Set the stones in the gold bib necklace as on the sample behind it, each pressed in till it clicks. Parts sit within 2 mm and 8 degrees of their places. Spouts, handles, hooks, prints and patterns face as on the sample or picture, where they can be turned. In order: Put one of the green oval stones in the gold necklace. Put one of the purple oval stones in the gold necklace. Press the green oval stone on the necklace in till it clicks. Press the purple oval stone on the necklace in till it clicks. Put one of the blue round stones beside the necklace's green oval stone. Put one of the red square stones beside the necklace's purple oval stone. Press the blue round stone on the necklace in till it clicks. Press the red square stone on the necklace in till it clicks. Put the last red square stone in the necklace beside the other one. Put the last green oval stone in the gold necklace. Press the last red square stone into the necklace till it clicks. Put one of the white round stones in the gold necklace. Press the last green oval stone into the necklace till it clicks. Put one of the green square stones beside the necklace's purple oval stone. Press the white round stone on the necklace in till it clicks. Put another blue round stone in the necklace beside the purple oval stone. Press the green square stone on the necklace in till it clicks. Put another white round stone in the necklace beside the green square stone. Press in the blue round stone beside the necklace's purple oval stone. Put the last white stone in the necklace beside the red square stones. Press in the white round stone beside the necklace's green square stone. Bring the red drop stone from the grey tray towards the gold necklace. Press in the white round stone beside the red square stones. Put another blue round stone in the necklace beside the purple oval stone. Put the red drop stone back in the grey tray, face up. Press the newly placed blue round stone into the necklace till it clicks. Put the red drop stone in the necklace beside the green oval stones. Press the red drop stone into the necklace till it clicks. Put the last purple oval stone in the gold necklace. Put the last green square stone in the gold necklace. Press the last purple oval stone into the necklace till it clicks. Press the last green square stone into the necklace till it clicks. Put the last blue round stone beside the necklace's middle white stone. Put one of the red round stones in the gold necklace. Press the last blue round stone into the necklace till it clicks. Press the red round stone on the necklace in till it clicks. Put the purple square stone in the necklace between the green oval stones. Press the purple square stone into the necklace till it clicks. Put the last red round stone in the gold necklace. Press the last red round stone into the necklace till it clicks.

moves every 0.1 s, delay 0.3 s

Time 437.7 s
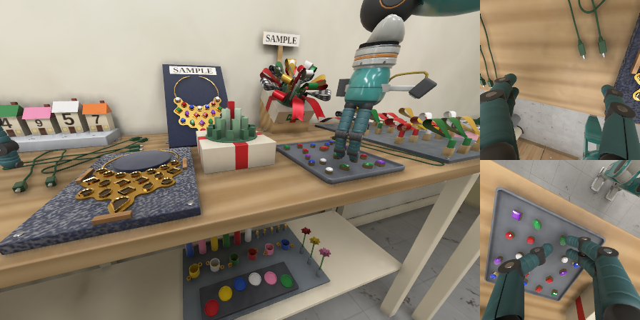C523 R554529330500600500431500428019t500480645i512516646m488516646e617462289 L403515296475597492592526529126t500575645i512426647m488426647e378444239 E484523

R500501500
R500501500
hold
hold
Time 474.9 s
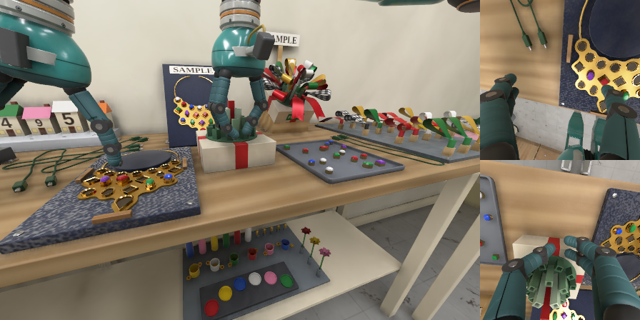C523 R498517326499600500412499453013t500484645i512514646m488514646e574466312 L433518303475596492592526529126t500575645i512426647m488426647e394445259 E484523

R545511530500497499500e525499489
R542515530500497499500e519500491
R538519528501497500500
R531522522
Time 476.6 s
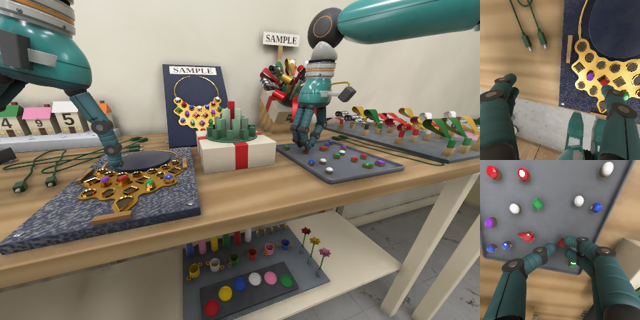C523 R542532354500600500418500443013t500484645i512514646m488514646e598470304 L433518303475597492592526529126t500575645i512426647m488426647e394445259 E484523

R500506500
R500504500
R500502500
hold
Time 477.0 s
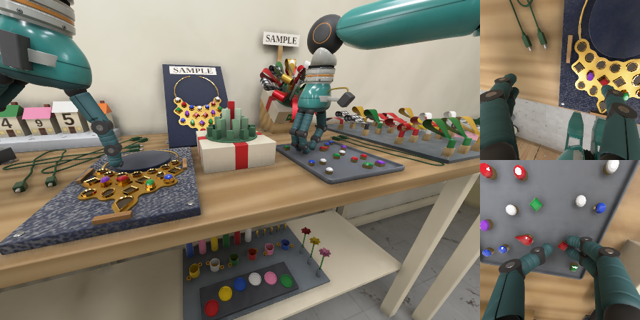C523 R542534354500600500417500444021t500480645i512519646m488519646e598471304 L433518303475597492592526529126t500575645i512426647m488426647e394445259 E484523

hold
Rt500504500i500496500m500496500 L500502501
L500505501
Rt500504500i500496500m500496500 L500507501
Rt500504500i500496500m500495500 L501508500
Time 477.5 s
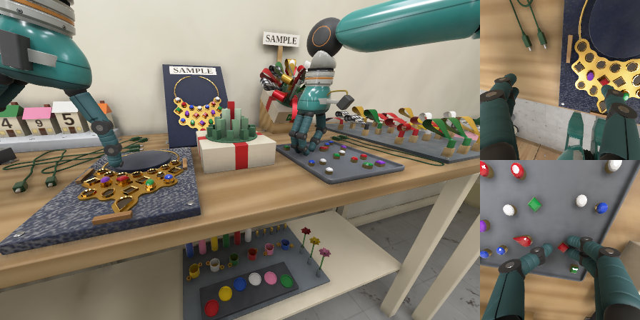C523 R542535354500600500417500444022t500480645i512519646m488519646e598472304 L433518303475597492592526529126t500575645i512426647m488426647e394445259 E484523

Rt500504500i500496500 L500509500
Rt500504500i500496500m500495500 L500509500
Rt500504500i500496500m500495500 L500506500
Rt500502500i500496500m500495500 L500504500
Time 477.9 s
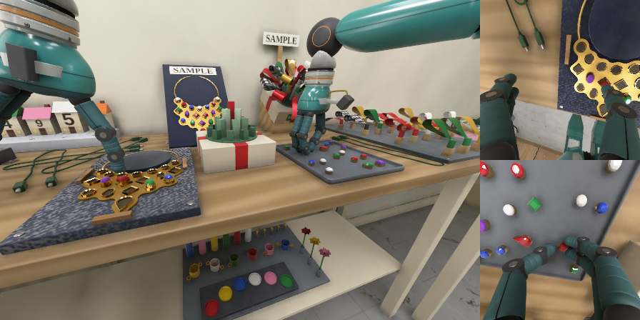C523 R542535354500600500417500444012t500485645i512514646m488514646e598472304 L434521303475597492592526529126t500575645i512426647m488426647e394447260 E484523

Rt500499500i500495500m500501500 Lt500500501
Rt500503499i500499499m500498499
Ri500500499 Lt500499501
Rm500497499
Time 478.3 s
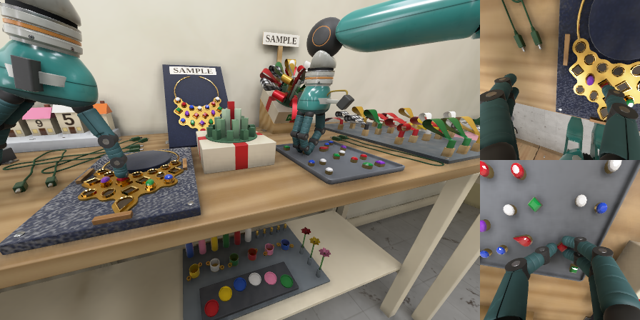C523 R542535354500600501417500444007t500487646i512511647m488511647e598472304 L434523303475597493592526529126t500576645i512426647m488426647e394448260 E484523

R500499500i500499500 L499504500
R499492500 L498514499
R497483498 L497523498
R486476491500501500500 L496523497t500498501
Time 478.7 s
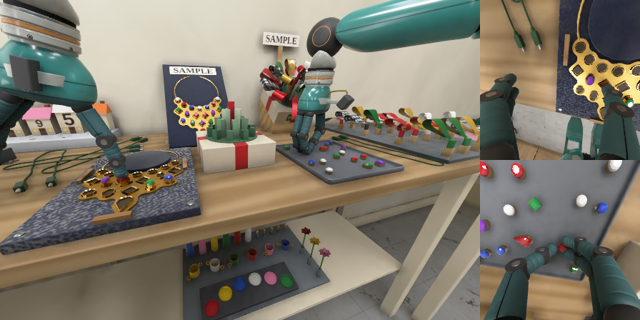C523 R542535354500600500417500444007t500487645i512511646m488511647e598472304 L434523303476597493592525529126t500576646i512426647m488426647e394448260 E484523

R474473484499502500500 L496520498
R465474479499502500500e488488507 L498511499
R462478475 L500500499
R459483472500502500500 L498486498t500497501
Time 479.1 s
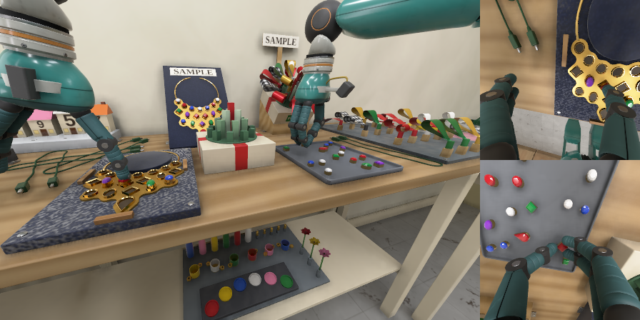C523 R538528351500600501417500445007t500487646i512511647m488511647e597469304 L433526304481598496593519530126t500576645i512426647m488426647e392450259 E484523

R457486472500502500500 L495474496e505483499
R456490472500502500500 L488473494t500499500e499480492
R455495473499502500500 L479480492t500501500e490486485
R453501475499502500500 L470490491
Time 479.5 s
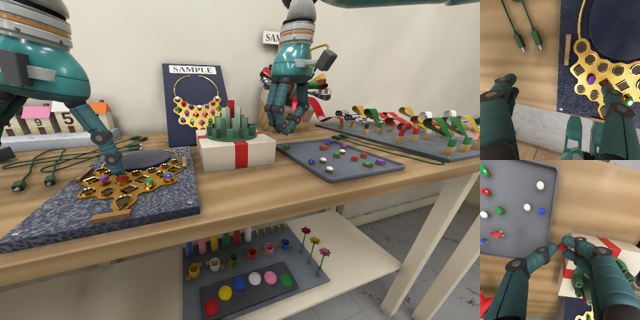C523 R521518339500600500415500447007t500487646i512511647m488511647e591465307 L432521303478597493593523529126t500574646i512426647m488426647e392448258 E484523

R452503477499502501500 L465496490
R452505478500502501500 L468500490
R452507479500503500500 L475500491
R452508481500503500500 L483500495
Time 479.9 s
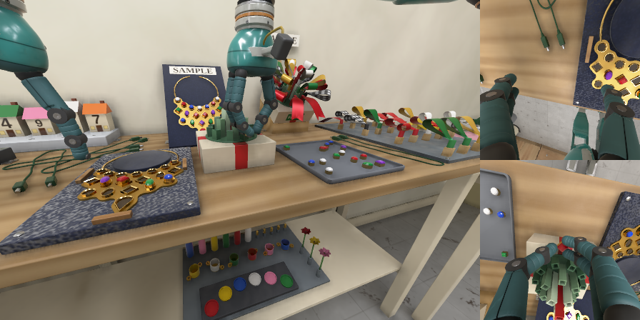C523 R501517327500600500414500449007t500487646i512511647m488511647e576466312 L422514299475597493592526529126t500575646i512426647m488426647e388443252 E484523

R452510483500503500500e454502499 L489500497
R453512484500503500500
R455512485500503501500
R462513488500503501500 L500501500
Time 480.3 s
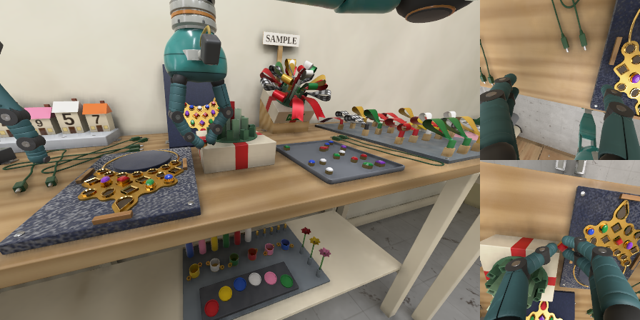C523 R483519319500600500412500453007t500487646i512511647m488511647e557468314 L413514296475597493592526529126t500575646i512426647m488426647e382443244 E484523

R471512491
R482510494500501500500
R491508497
R497505500
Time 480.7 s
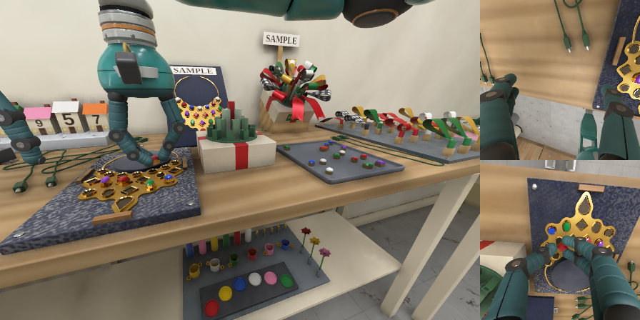C523 R464524313500600500410500457007t500487646i512511647m488511647e539470311 L412514296475597492592526529126t500575646i512426647m488426647e381443243 E484523

R499503500500500501500
hold
hold
hold
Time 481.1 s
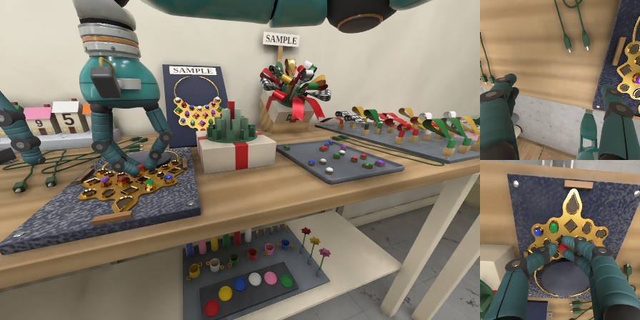C523 R459528311500600500409500458007t500487646i512511647m488511647e533472310 L412514296475597492592526529126t500575646i512426647m488426647e381443243 E484523

R501503500
R502506500i500497499
R501507500
R500506500
R500504499
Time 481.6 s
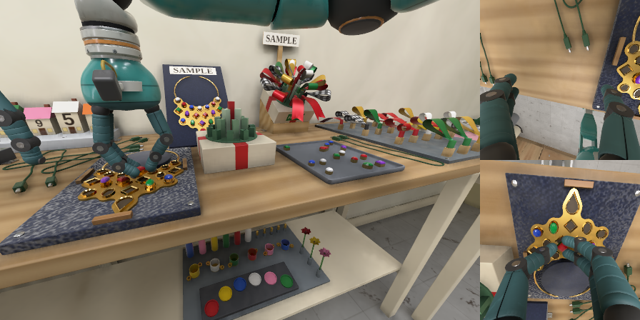C523 R459529311500600500409500458007t500487646i512511647m488511647e534473310 L412514296475597492592526529126t500575646i512426647m488426647e381443243 E484523

R500503500
hold
hold
R500501500t500502499i500499499m500499500
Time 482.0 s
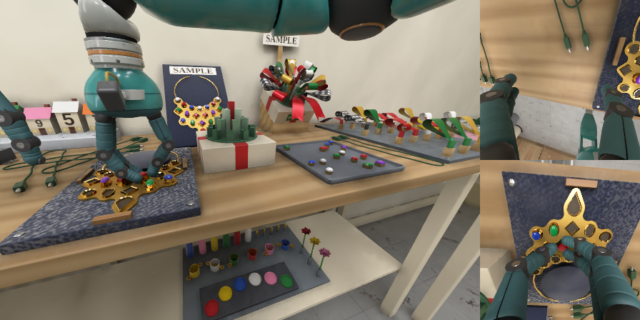C523 R459531311500600500409500458006t500487646i512510647m488511647e534474310 L412514296475597492592526529126t500575646i512426647m488426647e381443243 E484523

Rt500501500
Rt500499500i500501500m500501500
Rt500498500i500502500m500503500
Rt500496500i500504500m500504500
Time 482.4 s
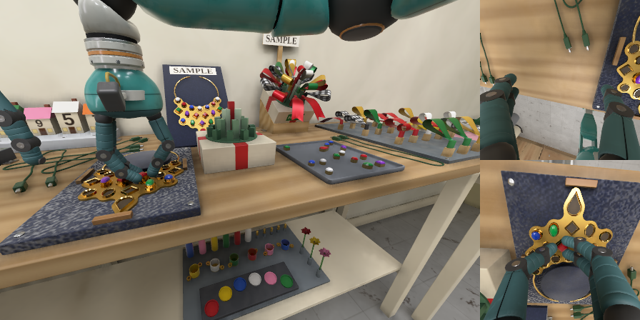C523 R459531311500600500409500458006t500487646i512510647m488511646e534474310 L412514296475597492592526529126t500575646i512426647m488426647e381443243 E484523

Ri500503500
hold
Rt500496501
R501499501t500496501 L501500500
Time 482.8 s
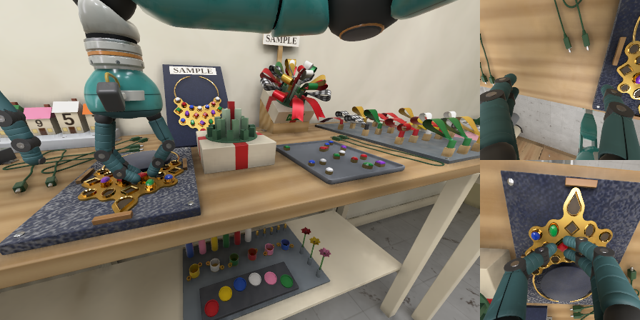C523 R459531311500600500409500458009t500487645i512512646m488513647e534474310 L412514296475597492592526529126t500575646i512426647m488426647e381443243 E484523

R503493501t500495501 L507500502
R508487502t500495501 L516500505
R523488504500497500500t500500501i500501500 L528500509
R539493507500495500500t500502500e538494509 L538500512
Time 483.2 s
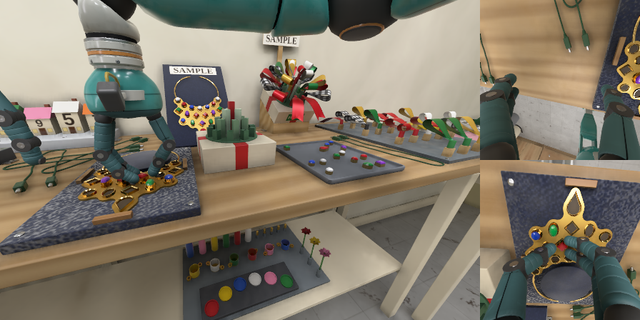C523 R459531311500600500409500458013t500484645i512514647m488515647e534474310 L412514296475597492592526529126t500575646i512426647m488426647e381443243 E484523

R549497509500494500500 L543501514
R552499510500494500500 L543502513e528500528
R552501509500493499500 L535506510e524500522
R552500509500492499500 L526508508
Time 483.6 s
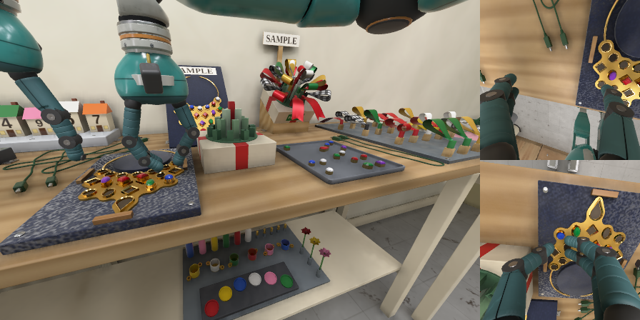C523 R471526314499600500412500453015t500483646i512515647m488515647e544472312 L425514300475597492592526529126t500575646i512426647m488426647e387444251 E484523

R551499510499492499500 L516508505
R551500510499492500500 L507507502
R551501510500491500500 L502505500
R552500509500491499500e547491485
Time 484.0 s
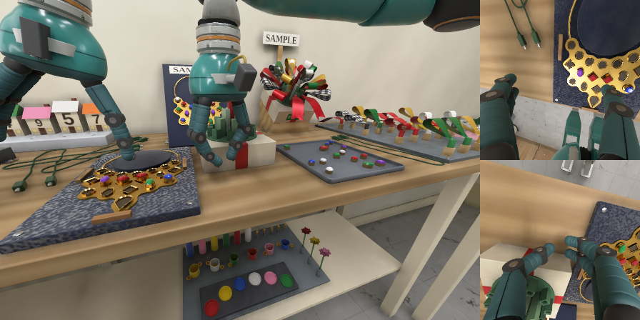C523 R494526318500600501417500444014t500484646i512515647m488515647e566471313 L439516304475596492592526529126t500575646i512426647m488426647e398444262 E484523

R552500510500491499500e545489482 L500501500
R552500510500491500500e543490479
R551501510500492500500e541490477
R552500510500492499500
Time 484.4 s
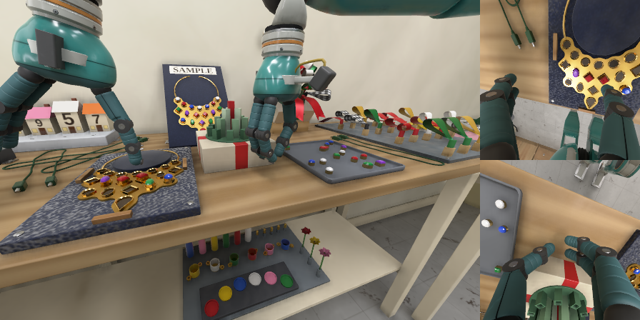C523 R514526322500600500424500435014t500484646i512515647m488515647e588469308 L440518305475596492592526529126t500575646i512426647m488426647e399445263 E484523

R552500510500491499500
R551500509500492500500
R550501509500493500500
R548503509500493500500
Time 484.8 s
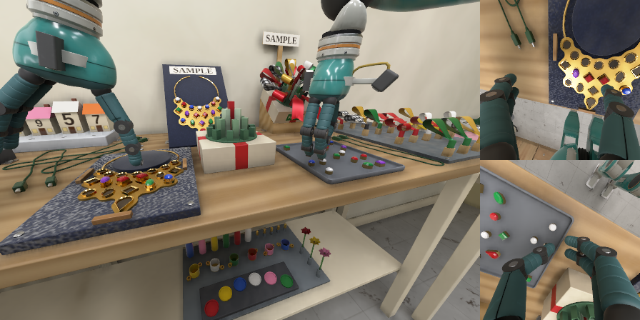C523 R537526326500600500433500425014t500484646i512515647m488515647e606464298 L440518305475597492592526529126t500575646i512426647m488426647e399445263 E484523

R540506508500493500500
R530509506500494499500
R518510504500495499500
R508509502500497500500
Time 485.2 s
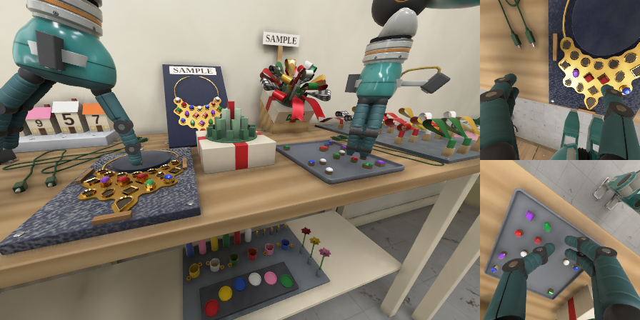C523 R561527331499600500443500418014t500484646i512515647m488515647e619459287 L440518305475597493592526529126t500575646i512426647m488426647e399445263 E484523

R502505501
R500502500
hold
hold
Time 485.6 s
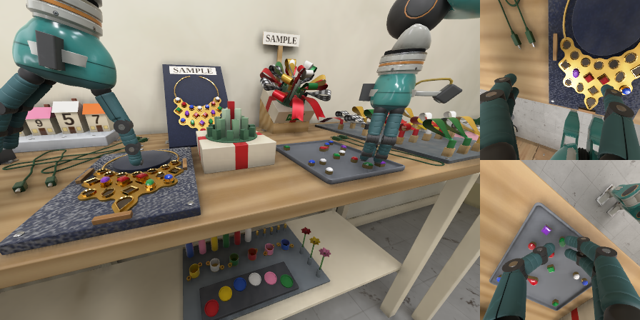C523 R567531332500600500449500414014t500484646i512515647m488515647e622459283 L440518305475597492592526529126t500575646i512426647m488426647e399445263 E484523

hold
R500503500500498500500t500496500i500504500m500504500
R500507500
R500508500m500504500
R500507500
R500506500
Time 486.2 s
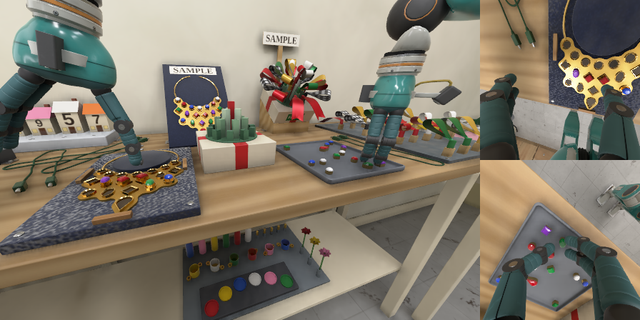C523 R567532332500600500450500414016t500483646i512516647m488515647e622459283 L440518305475597492592526529126t500575646i512426647m488426647e399445263 E484523

R500505500
hold
R500502500500499500500
hold
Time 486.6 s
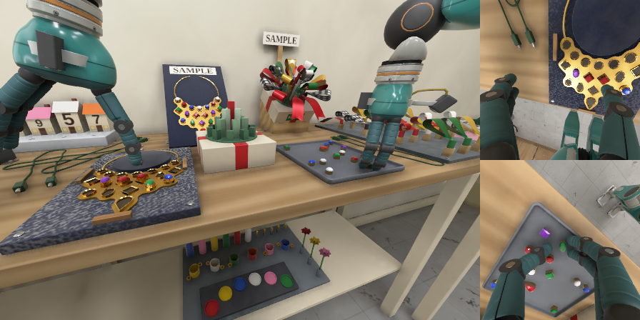C523 R567535332500600500450500413022t500480646i512519646m488519647e622460283 L440518305475597492592526529126t500575646i512426647m488426647e399445263 E484523

hold
R500501499t500504500i500496500m500496500 L499502502
Rt500505500m500495500 L499505504
Rt500505500i500495500 L499507503
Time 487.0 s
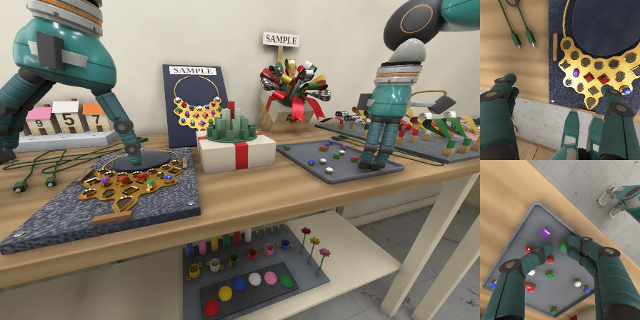C523 R567535332500600500451500413022t500480646i512519646m488519647e622460283 L440518305475597492592526529126t500575646i512426647m488426647e399445263 E484523

Rt500505500i500495500m500495500 L500508501
Rt500505500i500495500m500495500 L500508500
Rt500505500i500495500m500495500 L500508500
Rt500505500i500495500m500495500 L500507500
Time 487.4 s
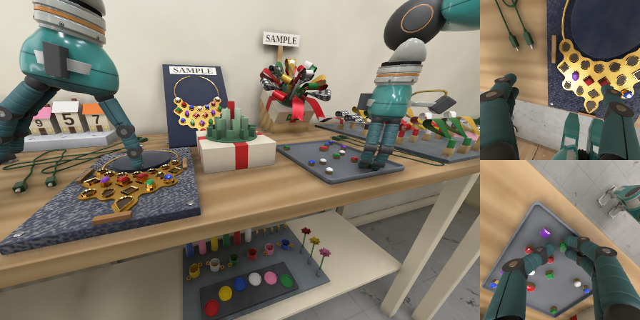C523 R567535332500600500451500413013t500484646i512515646m488515647e622460283 L440520306475596492592526529126t500575646i512426647m488426647e400446264 E484523

R500501500t500501500i500495500m500495500 L499505500
Rt500503499i500498499m500498499
Ri500499499
Lt500499500
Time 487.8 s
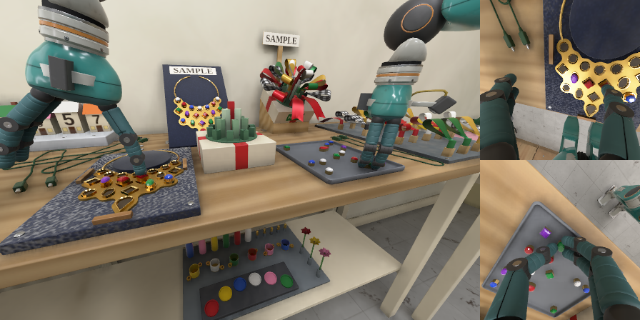C523 R567535332500600500451500413006t500488646i512510647m488511647e622460283 L440523306475597493592526529126t500575646i512426647m488426647e400448264 E484523

hold
R500500499 L499504499
R500492499 L498514499
R497484499500501500500 L497523499
R482480497500503500500 L496522498
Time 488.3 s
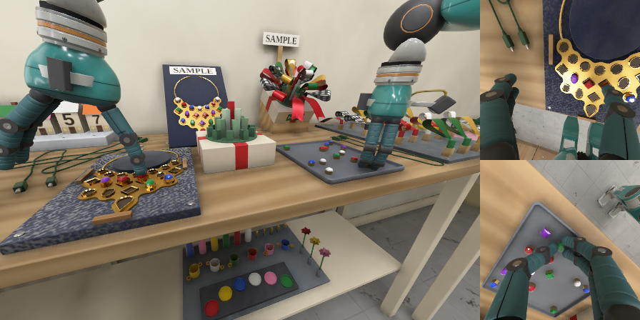C523 R567535332500600500451500413005t500488646i512510647m488511647e622460283 L440523306476597493592525529126t500576645i512426647m488426647e399448264 E484523

R466481494499505500500e487499515 L496519498t500498501
R455489492499507500500 L498510499
R451496490500507500500 L500500499t500497502
R449499488500507500500 L499486497
